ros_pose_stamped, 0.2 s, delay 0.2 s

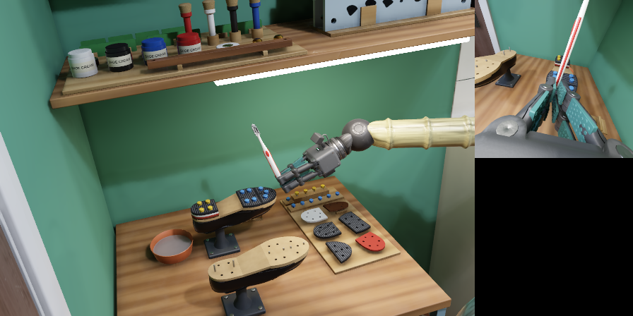R 743 116 182, 0 92 -38, 99 -4 -11, 6. Base. Camera -200 464 792, 86 -20 -46, -28 -96 -10
pose: {position: {x: 0.7429, y: 0.1162, z: 0.1825}, orientation: {x: -0.621, y: -0.552, z: -0.368, w: 0.417}}
gripper: {position: 0.0057}
base: {forward: 0.0000, left: 0.0000, turn_left: 0.000}

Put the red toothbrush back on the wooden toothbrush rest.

pose: {position: {x: 0.7595, y: 0.0894, z: 0.1340}, orientation: {x: -0.763, y: -0.339, z: -0.235, w: 0.497}}
gripper: {position: 0.0000}
base: {forward: 0.0002, left: 0.0000, turn_left: 0.000}
